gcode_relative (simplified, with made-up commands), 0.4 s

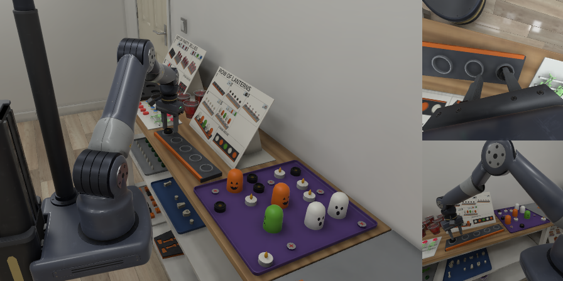R 330 522 63, 0 0 -100, -64 77 0, 47. Base. Camera 108 -792 738, 26 84 -48, 96 -28 2

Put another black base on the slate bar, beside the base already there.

G91 G1 X12.6 Y-90.9 Z6.4 A0.2 B0.0 C-2.7 S54.4
